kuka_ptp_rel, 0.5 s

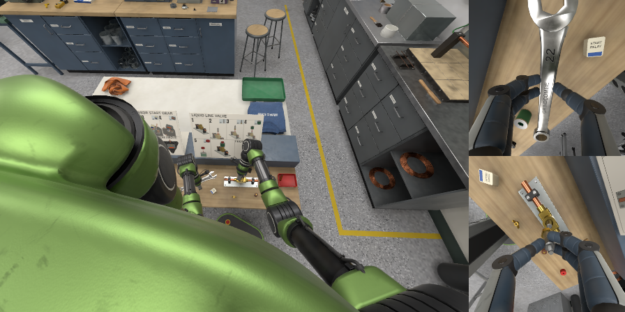R joints -43 23 61 30 -112 50, 388 140 949, 0 0 -100, 100 -4 0, 5, tips 0 -11 144, 12 9 145, -12 12 146. L joints 44 -18 97 5 -110 10, 240 372 874, 8 13 -99, -58 -80 -16, 17, tips 0 17 145, 12 -17 146, -12 -16 146. Torso joints 832. Base. Head 29 63. Camera 89 33 1817, 40 21 -89, 48 -88 0

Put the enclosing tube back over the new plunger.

R: PTP_REL {A1 -0.26, A2 1.60, A3 -2.65, A4 -0.99, A5 -0.04, A6 -2.10}
R: GRIP(0.0)
L: GRIP(1.8)
